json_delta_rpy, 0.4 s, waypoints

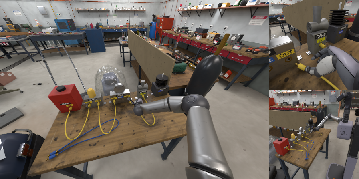R 631 -130 56, 63 40 -66, 52 -85 -2, 14, tips 12 21 104, 13 58 105, 5 37 62, -8 34 55. Base. Camera 134 -20 614, 75 -17 -64, -22 -98 0

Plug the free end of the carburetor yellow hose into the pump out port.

{"arm": {"position": {"x": 24.1, "y": 16.3, "z": -42.4}, "rotation": {"roll": -0.4, "pitch": 0.2, "yaw": 1.9}, "thumb": {"thumb_x": -0.2, "thumb_y": -0.5, "thumb_z": 0.7}, "index": {"index_x": -0.3, "index_y": 0.5, "index_z": -0.4}, "middle": {"middle_x": -0.1, "middle_y": 0.1, "middle_z": 0.2}, "ring": {"ring_x": 0.0, "ring_y": 0.0, "ring_z": 0.1}}}
